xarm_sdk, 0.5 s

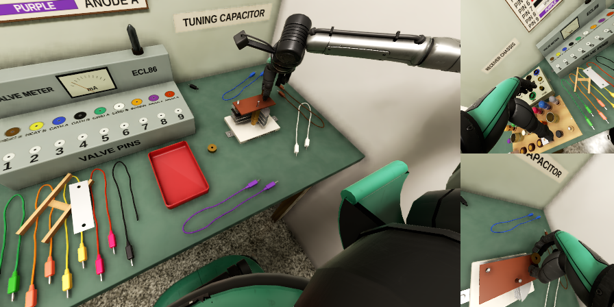R 504 -380 904, 1 2 -100, 77 -64 0, 28, tips 15 25 124, 24 69 126, 6 69 125, -10 40 66, -21 39 60. L 319 378 1071, 0 0 -100, -100 0 0, 96, tips 15 12 123, 21 -106 124, 4 -106 125, -13 -107 122, -28 -104 102. Base. Head -28 47. Camera 133 -37 1261, 49 -32 -81, -46 -89 7
right.set_servo_cartesian([504.5, -380.1, 904.0, -179.7, -1.1, 50.3])
right.set_gripper_position(251)
right.move_thumb(15.2, 25.3, 124.0)
right.move_index(23.7, 68.7, 125.5)
right.move_middle(5.8, 68.5, 125.2)
right.move_ring(-10.0, 40.3, 66.0)
right.move_little(-21.0, 39.4, 59.5)
left.set_servo_cartesian([319.3, 377.6, 1071.0, 180.0, 0.0, -89.9])
left.set_gripper_position(850)
left.move_thumb(15.1, 12.0, 123.1)
left.move_index(21.1, -105.7, 124.2)
left.move_middle(4.0, -106.2, 125.3)
left.move_ring(-12.5, -106.9, 121.5)
left.move_little(-28.1, -104.4, 102.2)
base.move(0.0, 0.0, 0.0)
head.move(-27.6, 47.0)

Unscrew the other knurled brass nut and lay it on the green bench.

right.set_servo_cartesian([506.4, -382.0, 904.7, -179.8, -0.5, -16.4])
right.set_gripper_position(228)
right.move_thumb(15.3, 27.1, 124.0)
right.move_index(23.7, 64.7, 125.5)
right.move_middle(5.8, 65.5, 125.2)
right.move_little(-21.4, 39.4, 58.9)
left.set_servo_cartesian([319.9, 378.0, 1071.0, 180.0, 0.0, -89.9])
base.move(-0.1, 0.0, 0.0)
